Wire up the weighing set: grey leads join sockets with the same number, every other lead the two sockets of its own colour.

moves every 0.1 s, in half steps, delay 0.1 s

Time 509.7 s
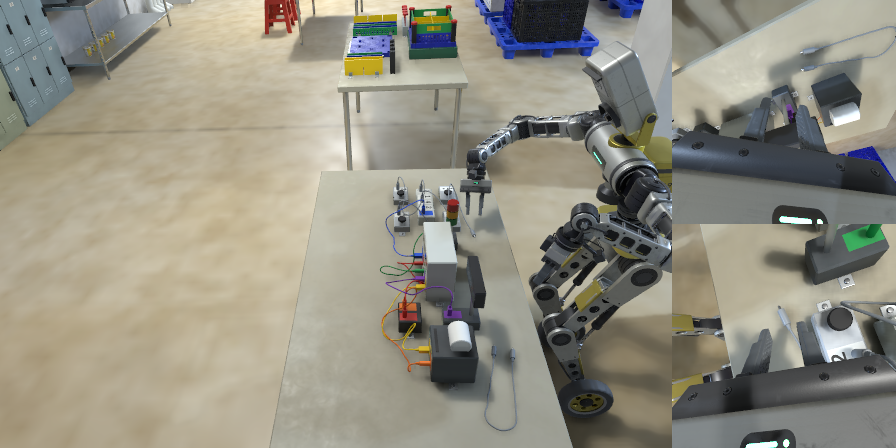C537 R610787627489579439402500518034e670741708 L622747496467594503440481423034e704716470

R495542465500492500500
R496542467500494500500
R496542473500496500500
R496540480
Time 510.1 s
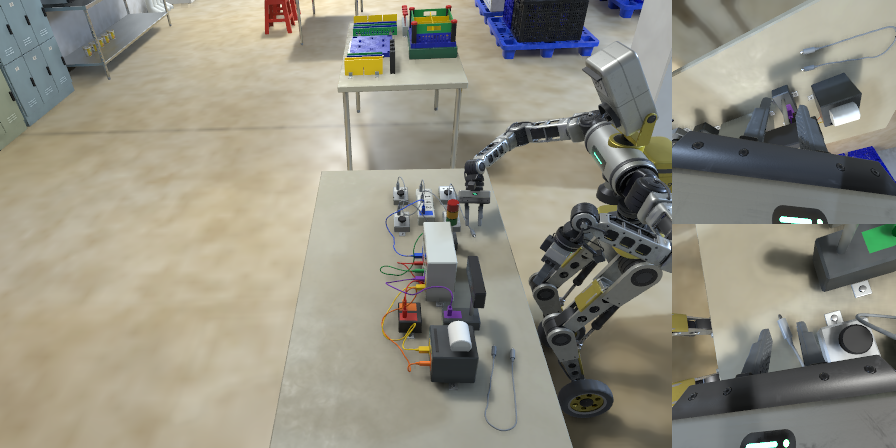C537 R609795621492579439401500513034e667746703 L622747496467594503440481423034e704716470

R499532489
R499520496500500500500
R500510500
hold
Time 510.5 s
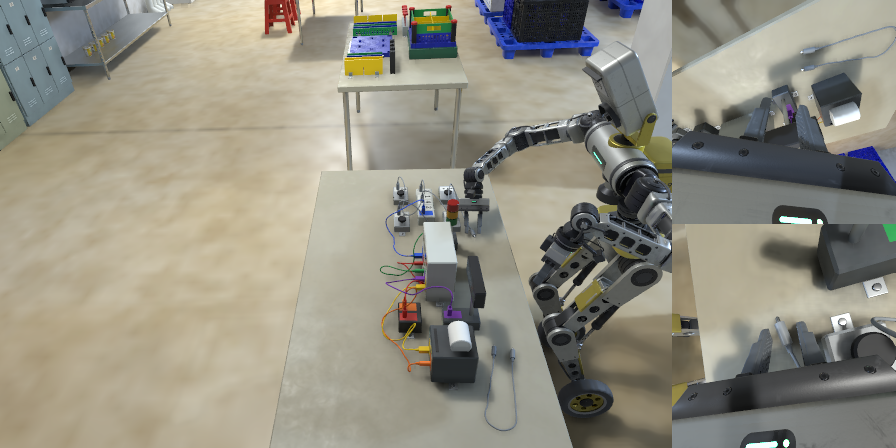C537 R608802618493579439401500512034e666749699 L622746497467594503440481423034e704716470

hold
R500502500500500500466
hold
hold
R500504500
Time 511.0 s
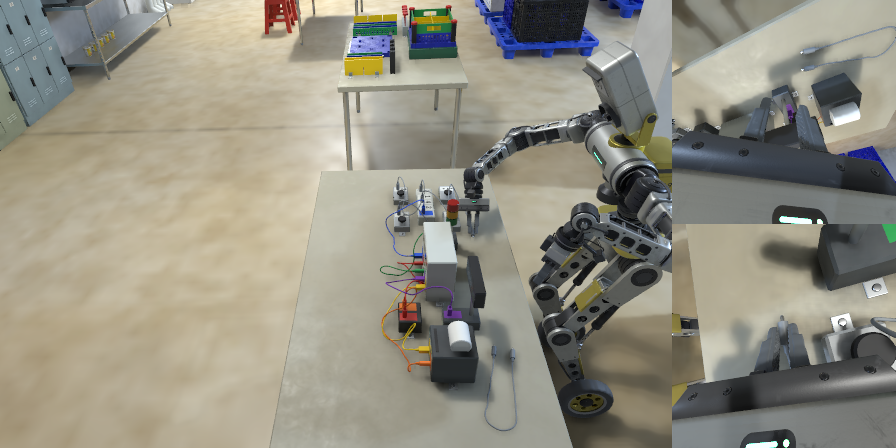C537 R608801618492578438401500512013e666749699 L622746497467594503440481423034e704716470

hold
hold
hold
R513488500
R523468499
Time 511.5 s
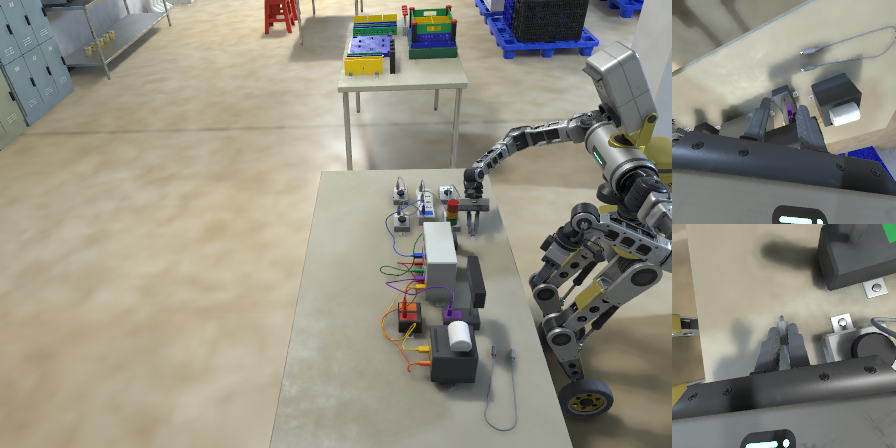C537 R608802618492578438401500512013e666749699 L622746496467594503440481422034e704716470

R531436502501498503500
R535414503502496507500e510458535
R522404509508490521500e506448534
R501404515514480534500
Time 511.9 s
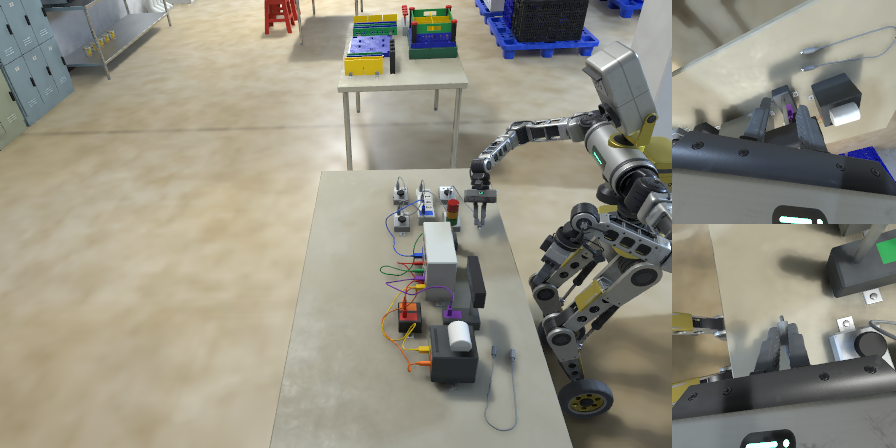C537 R614789618491579439401497511013e668744705 L622747496467594503440481422034e704716470

R479412518520476540500
R465424522523474544500
R453436527525472544500
R446446529528472543500
